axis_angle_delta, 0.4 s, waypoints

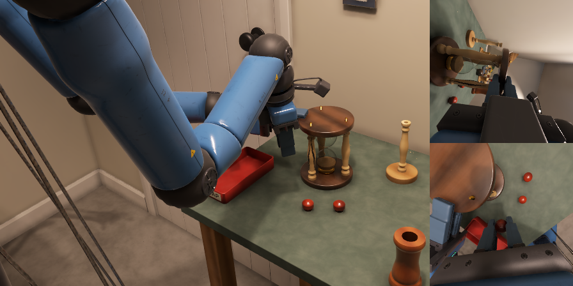R 522 -36 132, 15 4 -99, -49 -86 -11, 23. L 609 4 146, 45 -89 0, 0 0 100, 13. Base. Camera -96 -718 718, 46 72 -52, 79 -60 -12

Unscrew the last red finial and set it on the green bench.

right position: -0.8 -0.2 -7.1; rotation: -0.03 0.38 -0.92 17.4; gripper: 0.0
left position: 0.0 0.0 0.0; rotation: -0.33 0.89 -0.31 0.1; gripper: 0.0
base: 0.0 0.0 0.0
